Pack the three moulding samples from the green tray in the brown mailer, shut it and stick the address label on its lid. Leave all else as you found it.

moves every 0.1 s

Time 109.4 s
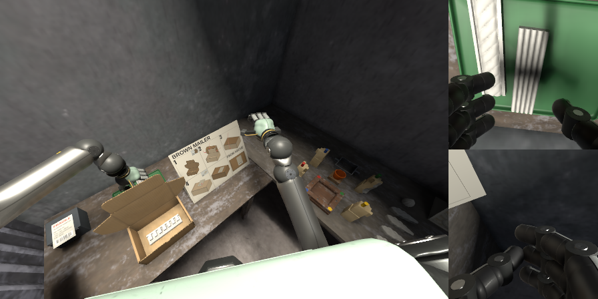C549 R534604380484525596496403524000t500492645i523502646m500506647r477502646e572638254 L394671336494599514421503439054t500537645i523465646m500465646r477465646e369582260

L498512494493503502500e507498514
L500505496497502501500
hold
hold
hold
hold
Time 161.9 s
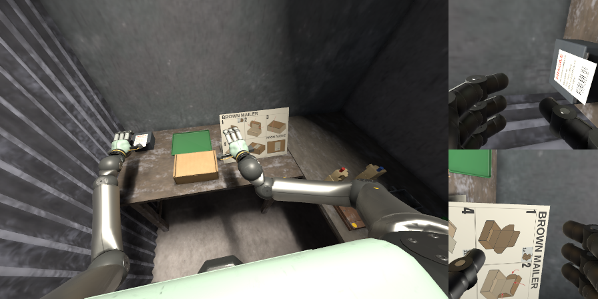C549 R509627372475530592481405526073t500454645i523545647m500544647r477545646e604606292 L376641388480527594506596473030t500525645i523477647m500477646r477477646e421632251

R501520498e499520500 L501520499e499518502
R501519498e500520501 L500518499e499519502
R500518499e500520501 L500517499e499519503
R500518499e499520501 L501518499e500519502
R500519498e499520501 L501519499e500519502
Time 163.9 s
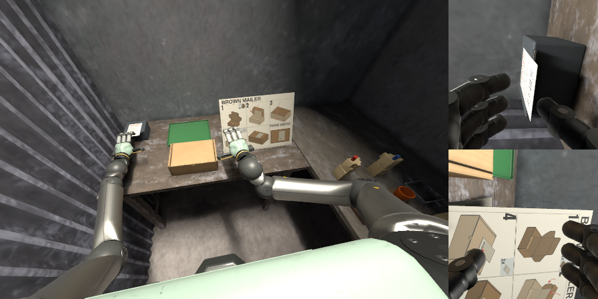C549 R509626372475530592481405526073t500454645i523545647m500544647r477545646e604605293 L371648396481511598503599489026t500522645i523479647m500478646r477478646e418629257

L493509515508500502500t500499500i500501500
L497504513505499501500
L498501511503500501500t500497499i500502500m500502500r500502500
L499501509502500500500t500500501i500501500m500501500r500501500
L499500504501500500500t500499500r500501500
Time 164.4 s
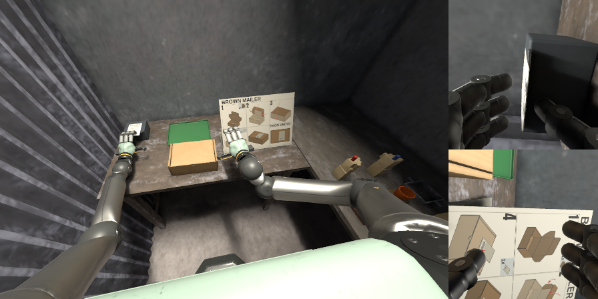C549 R509625371475530592481405526073t500454645i523545647m500544647r477545646e604605293 L369651403480500598500600500022t500520644i523481647m500480646r477480646e414621268

Lt500501500m500501500r500501500
hold
Lt500498500i500501500
Lt500496500i500505500m500504500r500504500
Lm500504500
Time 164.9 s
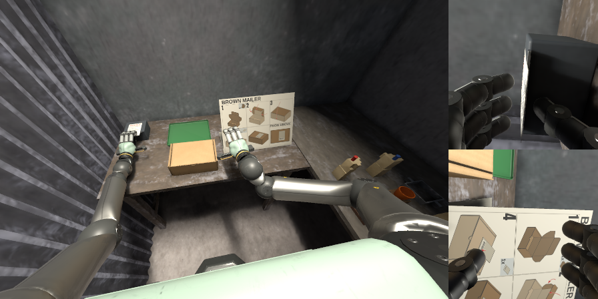C549 R509626371475530592481405526073t500454645i523545647m500544647r477545646e604605293 L369651404481500598500600500018t500518645i523483647m500482646r477482646e414621269

Lt500496500i500505500m500504500r500504500
Lt500496500i500505500m500504500r500504500
Lt500496500i500505500m500504500r500504500
Lt500496500i500505500m500504500r500504500
Lt500496500i500505500m500505500r500504500
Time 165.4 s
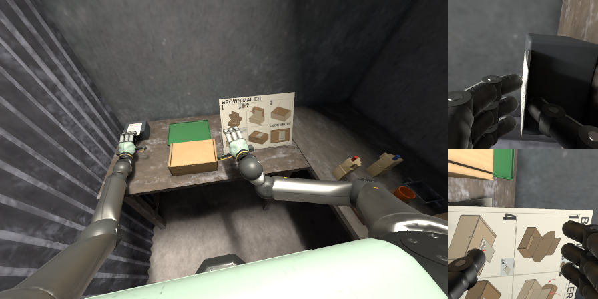C549 R509626371475530592481405526073t500454645i523545647m500544647r477545646e604605293 L369651404481500598500600500008t500513645i523490647m500488646r477487646e414621269

Lt500496500i500505500m500505500r500504500
Lt500496500i500505500m500505500r500504500
Lt500496500m500505500r500504500
Lt500496500i500501500m500505500r500505500
Lt500496500
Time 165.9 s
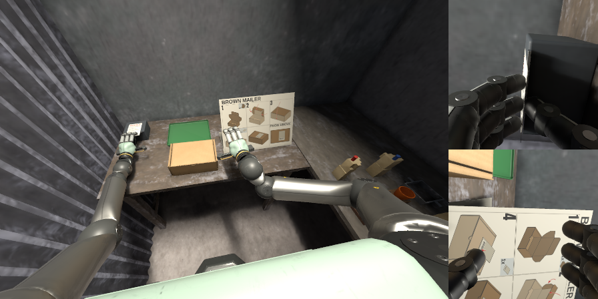C549 R509626372475530592481405526073t500454645i523545647m500544647r477545646e604605293 L369651404481500598500600500000t500509645i523493647m500493647r477493647e414621269

Lt500498499i500503499m500501499r500500499
Lt500495497i500505498m500502498r500501499
hold
Lt500494497i500506498m500504498r500503499
Lt500494498m500504499
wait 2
R494500501500500501500t500504500i500496500m500497500r500496500 L501495499
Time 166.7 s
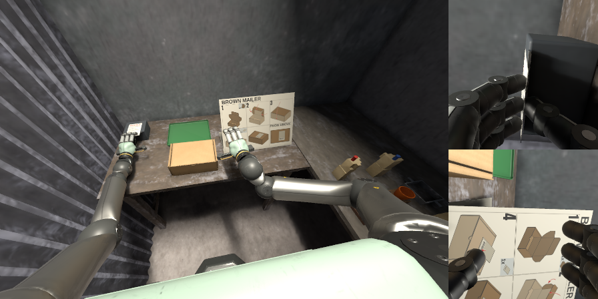C549 R509626372475530592481405526073t500454645i523545647m500544647r477545646e604605293 L369651404481500598500600500000t500509645i523494647m500494647r477493646e414621269

R486501504499501501500t500507500i500493500m500493500r500493500 L500490499
R473501509499501501500t500511500i500490500m500490500r500489500 L500485500
R462502514499500502500t500512500i500489500m500488500r500488500 L500482500499500500500i500503499
R456503516498500502500t500512500i500489500m500489500r500489500e459509516 L501479500497500499500
R454503517498501502500t500508499i500495500m500496500r500496500e454508516 L502474498496500499500
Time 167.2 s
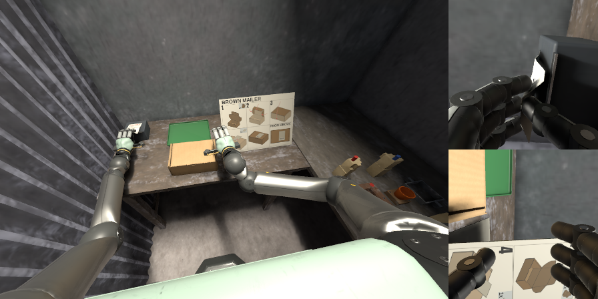C549 R493627378475532591484405528050t500465645i523533647m500533647r477532646e589610299 L369644404481503598501600497000t500507645i523498646m500493647r477495645e415623266

R454502517499501502500t500501500i500499500e453507513 L507473493497500499500
R455503517499500502500t500501500i500498500m500498500r500498500e455506509 L514475487497500500500
R459502518499497503500t500505499i500497499m500496499 L523476478498501500500
R465501520499494502500t500517496i500491498m500490498r500491499 L530479471499501500500
R480500520499489501500t500502500i500498500m500498500r500498500 L535484467499501500500
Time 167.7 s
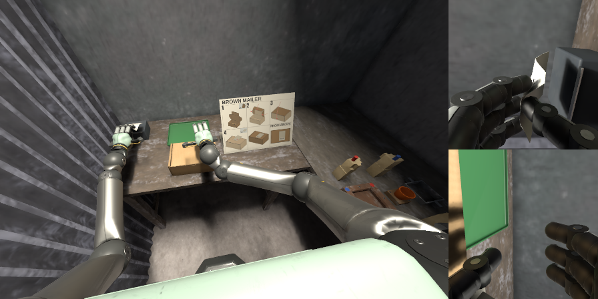C549 R469629389471532590486405529037t500472644i523528646m500527646r477528646e567613303 L378631395481508598502600492000t500507645i523499646m500493647r477495645e422631255

R494499519498485501500t500506499i500496500m500496500r500496500 L537488465
R505501514495484499500t500493502i500502501m500503501r500502501 L539493464500501500500
R507500508492485497500e516493504 L538497465500502500500e527512468
R507500503489487496500e510490507 L537499465e527509467
R507500500487489495500 L537499464499501500500e526507466
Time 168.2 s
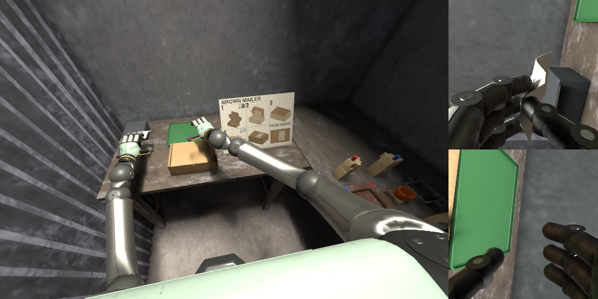C549 R467629396451543576475410535038t500472645i523527646m500527647r477527647e572611304 L398628376483510598502600490000t500507645i523499646m500493647r477495645e436639235

R510499497486490493500i500501500 L537499464
R514499493486492492500 L538498465499501500500
R519498491486493490500 L540498470
R522498489486494489500 L540499476500501500500
R521497487487496489500 L542500484499501500500
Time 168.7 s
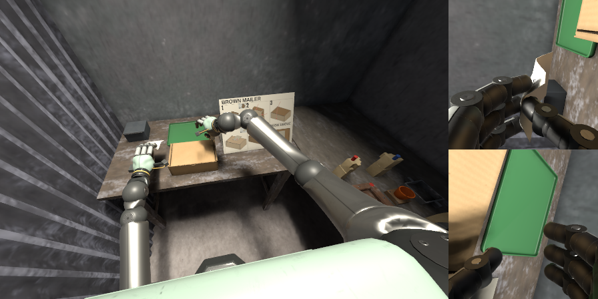C549 R475630392450567554456426551039t500471645i523528646m500528647r477527647e570604310 L419627359485512598502599488000t500507645i523499646m500493647r477495645e452639217

R518498485488497488500 L544500490t500497499m500505498e515496485
R513498488490498489500e489478516 L547500497499501500500e502498490
R508498491493499492500e493481513 L548501502e501500500
Re496489507 L549501507499500499500e500501509
R501499498 L549500509498500499500e502501515
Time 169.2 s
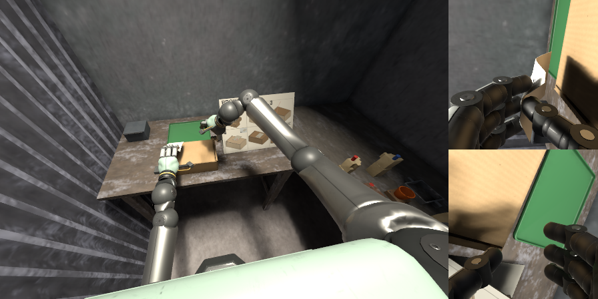C549 R482629387460582542444442559039t500471645i523528646m500528647r477527647e567596316 L445628358486514598502599486000t500507645i523499646m500493647r477495645e456638213

L547501509498500500500e504500517
L542502508e501501519
L530503505498500500500e497501517
L518502502e500500511
L509501501
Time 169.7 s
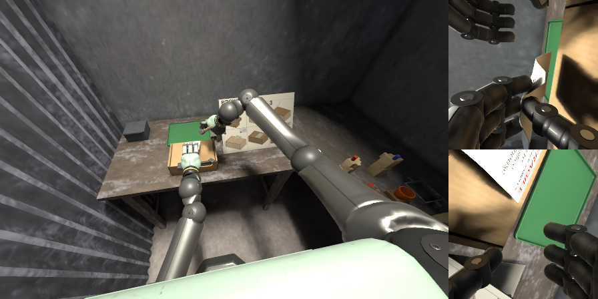C549 R482630387460582541444442560039t500471645i523528646m500528647r477527647e566596316 L464629362486517597502598483000t500507645i523499646m500493647r477495645e456639221

hold
hold
R500499499
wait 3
L499499499
hold
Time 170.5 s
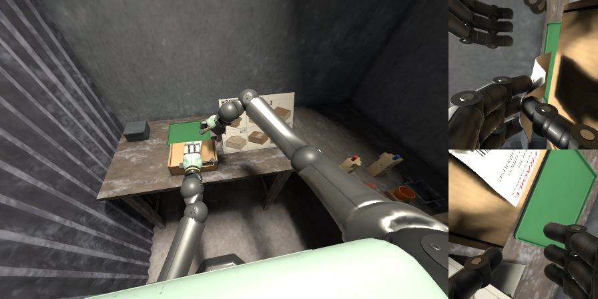C549 R482630387460582541444442560039t500471645i523528646m500528647r477527647e566596316 L465630362486517597503598483000t500507645i523499646m500493647r477495645e457639221

hold
hold
R493501498 L500502499498500500500e497501504
R485503497 L501505499496500499500e494501507
R474507495 L501510499493500499500e493501509
R467510494 L500513498490500498500e498500510
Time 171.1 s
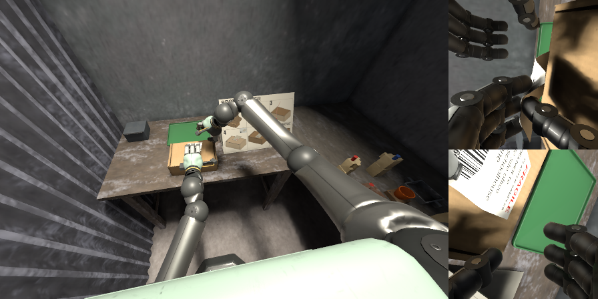C549 R476631386460582541444442560039t500471645i523528646m500528647r477527647e562596316 L465632362486523596503597477000t500507645i523499646m500493647r477495645e455639223

R468512495 L500513496486500498500e500500513
R474512495 L501510495485500498500e498499518
R481513495 L501507495487500498500e498499517
R487513497 L501505495490500499500e498499514
R492512498 L501502497495500499500e495500511
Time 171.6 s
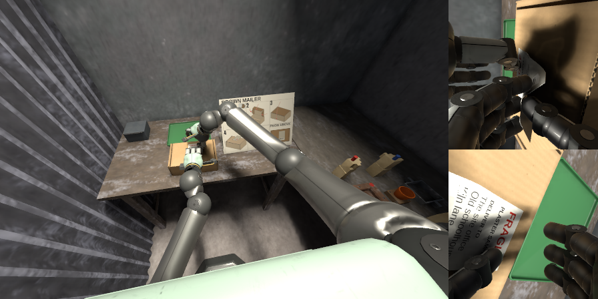C549 R463639384460582541444443560039t500471645i523528646m500528647r477527647e553598315 L466639360488546588506589455000t500507645i523499646m500493647r477495645e454639230

R496510498 Le492501508
R498507498 Li500501499m500506497
L500499499
Rt500495502
Rt500493502
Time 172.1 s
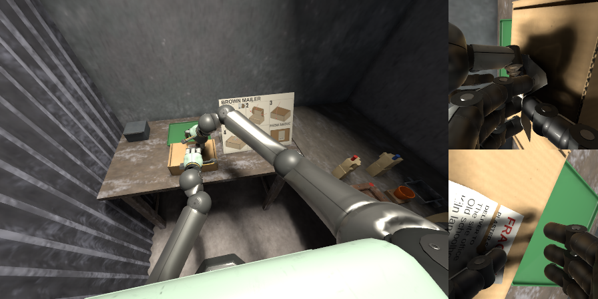C549 R461641385460582542444442560035t500475643i523528646m500528647r477527647e553598315 L466639360488547588507588454000t500508645i523500645m500493647r477495645e452639232

Rt500492502 Lm500504498
Rt500491503 Lt500499499m500501499
Rt500490503 Lt500501500m500499500
Rt500489503 Li500499500r500499500
Lt500501500i500498500m500499500r500498500
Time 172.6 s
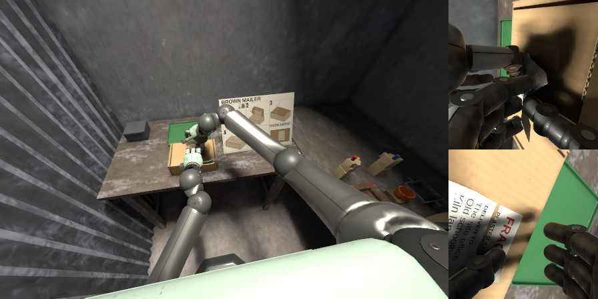C549 R461641385460582542444442560036t500474644i523528646m500528647r477527647e553598316 L466639360488547588507588454000t500508645i523500645m500492647r477495645e452639232

Rt500489503 Lt500502500m500499500
Rt500488503 Lt500504500i500496500m500497500r500496500
Rt500487503 Lt500508500i500490501m500493500r500492501
Rt500487502 Lt500512499i500486501m500491500r500489501
Rt500487502 Lt500514499i500486501m500491500r500489501
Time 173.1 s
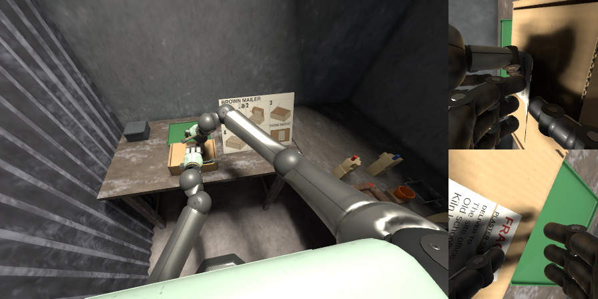C549 R461640385460582542444442559037t500473645i523528646m500528647r477527647e553598316 L466639360488547588507588454010t500515645i523491645m500487647r477488646e452639232

Rt500486502 Lt500512499i500490501r500493501
Lt500509499
Rt500486502 Lt500505499r500499500
Rt500485502 Lt500501500
Lt500499500
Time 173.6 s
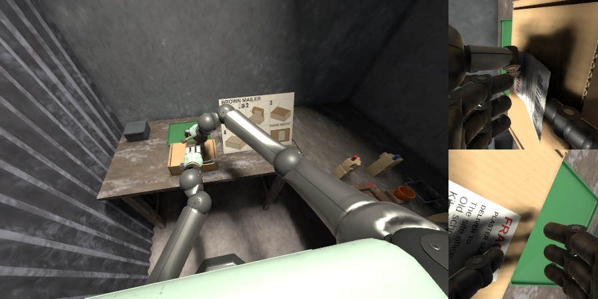C549 R461640385460582542444442559038t500472645i523528646m500528647r477527647e553598316 L466639360488547588507588454029t500527644i523482646m500481647r477481647e452639232

Rt500485502 Lt500497500
Rt500484502 Lt500496500
Lt500495500
Lt500495500
hold
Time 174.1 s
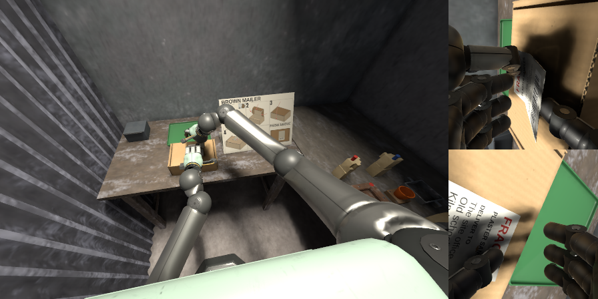C549 R461640385460581542444442559038t500472645i523528646m500528647r477527647e553598316 L466639360488547588507588454024t500523644i523482646m500481647r477481646e452639232

Lt500496501
hold
L500499496
L501498491501500500500
L501497487503500501500
